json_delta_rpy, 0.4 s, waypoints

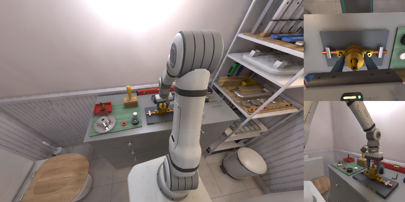R 472 -93 86, 0 0 -100, 5 100 0, 59. Base. Camera 2 127 664, 68 -20 -70, -28 -96 0

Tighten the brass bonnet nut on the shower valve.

{"arm": {"position": {"x": 0.1, "y": 0.0, "z": -0.2}, "rotation": {"roll": 0.0, "pitch": 0.0, "yaw": 12.0}, "grip": 0.57}, "base": {"forward": 0.1, "left": 0.0, "turn_left": 0.0}}
